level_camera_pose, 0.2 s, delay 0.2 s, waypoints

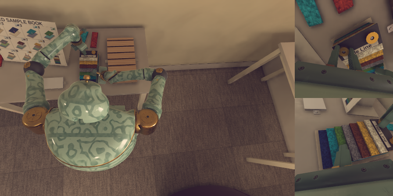R -276 1059 455, -75 57 33, 8 -41 91, 0. L -347 1030 603, 1 100 0, 77 -1 -64, 24. Base. Camera 1102, 10 96 26, 100 -10 0
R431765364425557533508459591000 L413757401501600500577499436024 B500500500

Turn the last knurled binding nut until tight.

L413757400501600500596499473038
